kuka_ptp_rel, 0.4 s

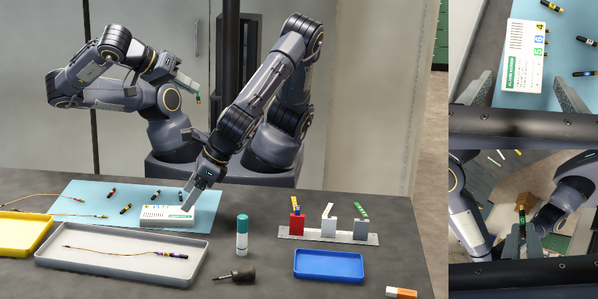R joints 25 61 103 77 -26 91 -82, 388 -6 304, -41 73 -56, -58 -67 -46, 8. L joints -18 35 -4 91 14 47 106, 514 14 69, 9 -49 -87, -98 -20 1, 88. Torso joints 450. Camera 1938 412 845, -89 -19 -40, -22 98 1

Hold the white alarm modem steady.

R: GRIP(0.0)
L: PTP_REL {A1 0.47, A2 0.64, A3 0.20, A4 0.55, A5 0.22, A6 -1.12, A7 -0.66}
